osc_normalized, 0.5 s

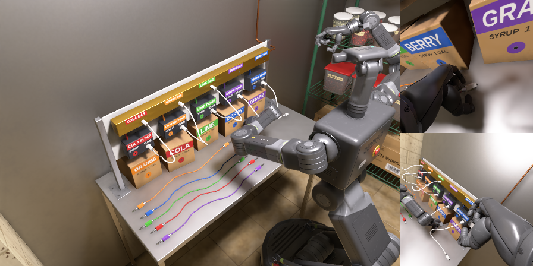R 342 -311 458, 21 42 -88, 78 47 41, 18, tips 17 24 106, 17 70 108, 6 44 74, -10 40 66, -21 39 59. L 518 -63 4, 11 -21 -97, -88 -48 0, 19, tips 17 -24 106, 17 -70 107, 6 -44 74, -10 -40 66, -22 -39 60. Base. Camera -332 967 1103, 61 -46 -64, -65 -76 -6

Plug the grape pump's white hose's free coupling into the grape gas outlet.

[0.000, 0.000, 0.000, 0.000, 0.000, 0.000, 0.62, 0.000, 0.000, 0.000, 0.000, 0.000, 0.000, 0.000, 0.000, 0.000, 0.000, 0.000, 0.000, 0.000, 0.000, 0.000, -0.004, -0.009, 0.026, 0.172, 0.106, 0.114, 0.62, 0.000, 0.000, 0.000, 0.000, 0.000, 0.000, 0.000, 0.000, 0.000, 0.000, 0.000, 0.000, 0.000, 0.000, 0.000, 0.000, 0.000, 0.000]
